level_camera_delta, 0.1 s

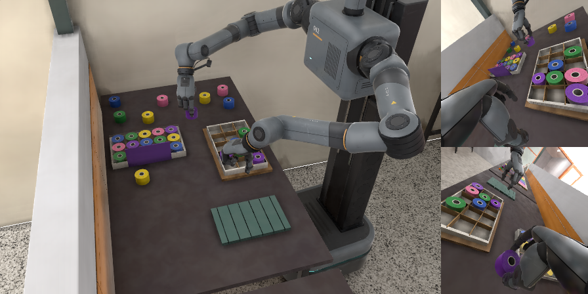R -132 907 1300, -1 100 2, -6 2 -100, 27, tips 16 15 123, 26 72 125, 6 44 68, -13 41 60. L 41 893 957, 0 100 -1, 87 -1 -50, 41, tips 17 -7 123, 27 -85 125, 6 -44 75, -13 -40 67. Base. Camera 997, -1 65 76, 100 1 0

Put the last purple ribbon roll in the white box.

R561498463499523500486t502511499i499490498m500500498r500500498 L500500499500500500499t500500500i500500500m500500500r500500500 B500500500
